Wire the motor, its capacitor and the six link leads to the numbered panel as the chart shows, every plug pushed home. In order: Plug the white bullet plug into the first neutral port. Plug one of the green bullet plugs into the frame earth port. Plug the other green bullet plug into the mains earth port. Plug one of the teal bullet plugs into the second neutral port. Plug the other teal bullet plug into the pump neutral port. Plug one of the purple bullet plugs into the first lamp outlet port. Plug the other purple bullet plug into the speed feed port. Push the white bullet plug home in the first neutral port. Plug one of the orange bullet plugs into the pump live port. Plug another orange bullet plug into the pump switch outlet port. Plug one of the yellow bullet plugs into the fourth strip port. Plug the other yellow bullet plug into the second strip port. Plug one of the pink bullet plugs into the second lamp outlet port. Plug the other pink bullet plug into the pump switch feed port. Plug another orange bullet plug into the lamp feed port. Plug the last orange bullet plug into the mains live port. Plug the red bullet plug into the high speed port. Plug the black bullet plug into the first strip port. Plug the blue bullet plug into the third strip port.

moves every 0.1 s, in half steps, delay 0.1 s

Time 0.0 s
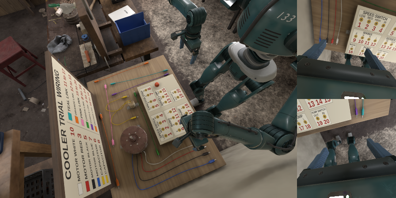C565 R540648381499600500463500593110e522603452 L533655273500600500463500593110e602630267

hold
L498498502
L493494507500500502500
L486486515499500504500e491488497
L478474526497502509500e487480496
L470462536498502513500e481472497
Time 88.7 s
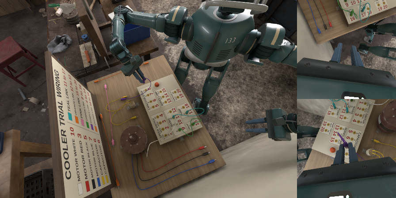C565 R483661348548578461439498421012e450628443 L598656283449585511521500598026e686624320

R597570477
R582578481
R562582485e487496451 Le498500500
R541580489e490498457
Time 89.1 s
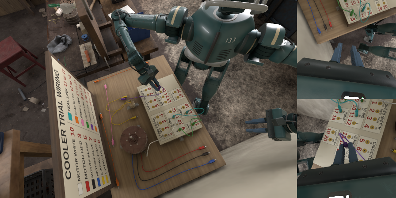C565 R503676343551577461438501422012e447628435 L598656283449585511521500598026e686624320

R521570492e492506469
R510542498e497506482 Le501494504
R502514500
hold
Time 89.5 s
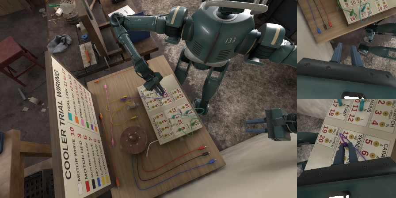C565 R507688342551576460438500421012e446629428 L598656283449585511521500598026e686624320

hold
hold
hold
R502508500
R504516499498498500500
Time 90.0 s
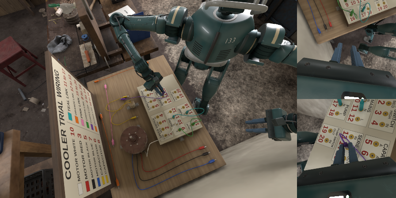C565 R507688342551576460438500421012e446628428 L598656283449585511521500598026e686623320

R502516500
R500510500
R500510500
R500510500
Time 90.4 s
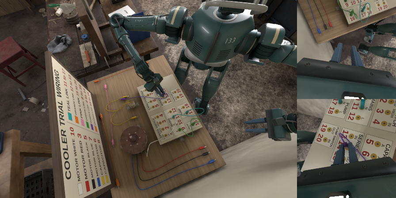C565 R508691342551576460439499421012e446629427 L598656283449585511521500598026e686623320

R500516500
R500520498
R500522498
R500522498
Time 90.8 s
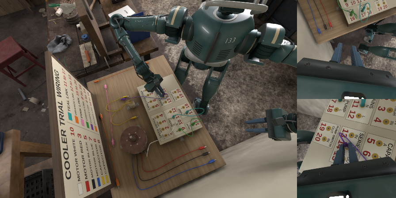C565 R508693342551576460439500421012e446629426 L598656283449585511521500598026e686623320

R500524498
R498520498
hold
hold
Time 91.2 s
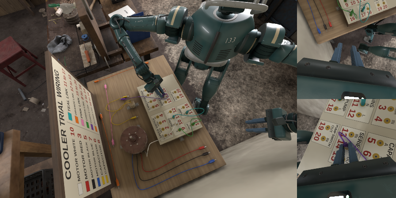C565 R508695342552575459439499421012e446630426 L598656284449585511521500598026e686623320

R498512500
R500504500
R500502500
hold
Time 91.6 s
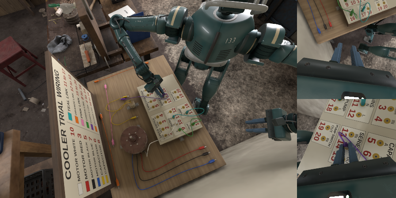C565 R508695342552575460439499421012e446630426 L598656283449585511521500598026e686624320

hold
hold
R498502500500500502513
hold
R500502500502500500500
